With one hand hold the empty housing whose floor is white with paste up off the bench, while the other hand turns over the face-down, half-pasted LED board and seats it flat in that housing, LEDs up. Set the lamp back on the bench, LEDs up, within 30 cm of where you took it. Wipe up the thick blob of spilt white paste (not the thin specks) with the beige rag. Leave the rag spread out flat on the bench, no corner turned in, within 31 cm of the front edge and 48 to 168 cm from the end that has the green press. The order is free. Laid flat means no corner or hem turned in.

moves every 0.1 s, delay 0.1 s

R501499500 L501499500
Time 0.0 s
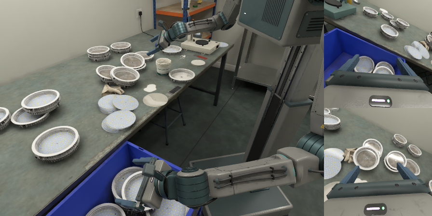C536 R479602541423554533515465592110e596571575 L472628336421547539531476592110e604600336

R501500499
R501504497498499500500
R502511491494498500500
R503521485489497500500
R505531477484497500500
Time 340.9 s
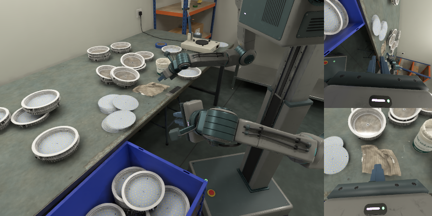C536 R493643517442571539556500583000e613604518 L510603377461551577480414547013e618602339

hold
hold
hold
hold
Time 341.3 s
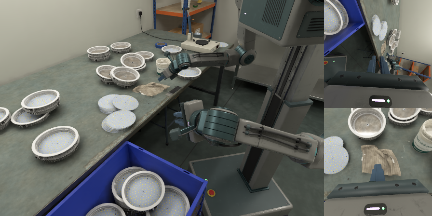C536 R493643517442571539556500583000e613604518 L511603377461551577480414547013e618602339

hold
hold
hold
hold
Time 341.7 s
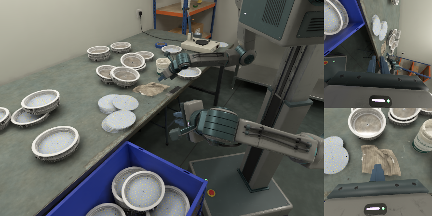C536 R493643517442571539556500583000e613604518 L511603377461551577480414547013e618602339

hold
hold
hold
hold
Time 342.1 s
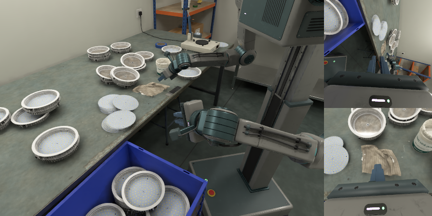C536 R493643517442571539556500583000e613604518 L511603377461551577480414547013e618602339

hold
hold
hold
hold
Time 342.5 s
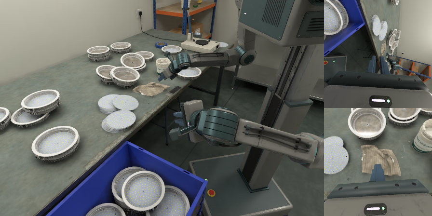C536 R493643517442571539556500583000e613604518 L511603377461551577480414547013e618602339

hold
hold
hold
hold
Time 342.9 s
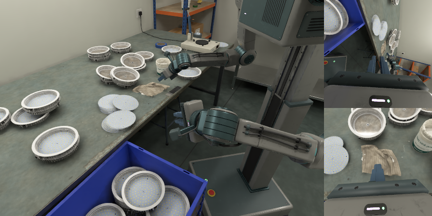C536 R493643517442571539556500583000e613604518 L511603377461551577480414547013e618602339

hold
R500501506
R497504513499500499500
R493509526
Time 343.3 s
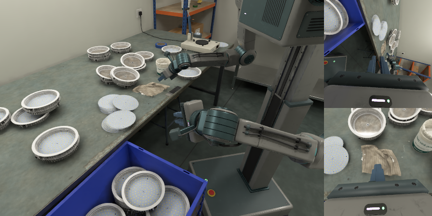C536 R493643517442571539556500583000e613603518 L511603377461551577480414547013e618602339

R489513536498500497500
R487516546498500497500
R485518550497500496500
R486519548497500496500
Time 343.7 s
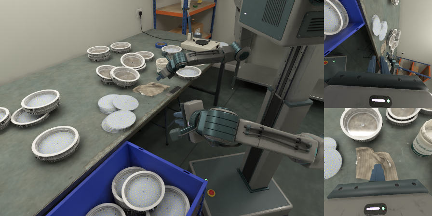C536 R490646527443573538556500583000e608601530 L511603377461551577480414547013e618602339

R487520543497500497500
R492521532
R495521521499500499500
R498521510
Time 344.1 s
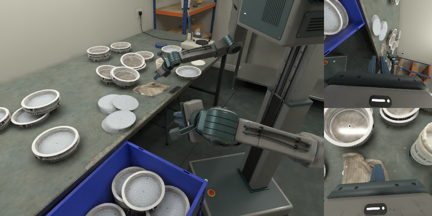C536 R485653541446576536556500583000e601596543 L511603378461551577480414547013e618602339

R500521504
R501519501
R502515501
R504510502
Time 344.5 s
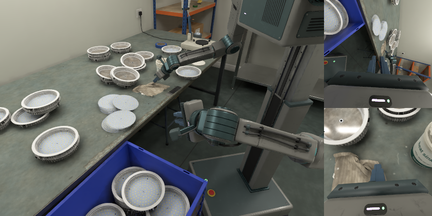C536 R484660544446577536556500583000e600597542 L511603377461551577480414547013e618602339

R507506505
R512503508
R516503512500501499500
R518503514
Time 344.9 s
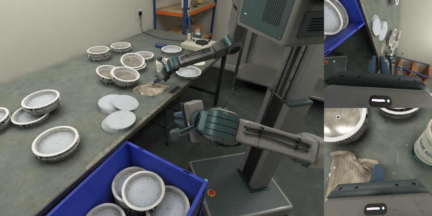C536 R485662544446576536555500583000e601597542 L511603377461551577480414547013e618602339

R519503516
R519503516
R519503516
R519503516
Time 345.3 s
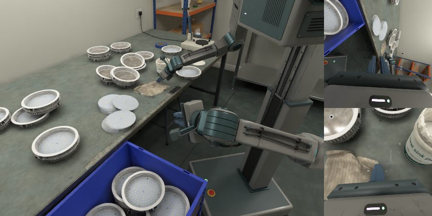C536 R490662548446576536556501583000e604593547 L511603377461551577480414547013e618602339

R519503515
R517501514
R515498512
R510491507
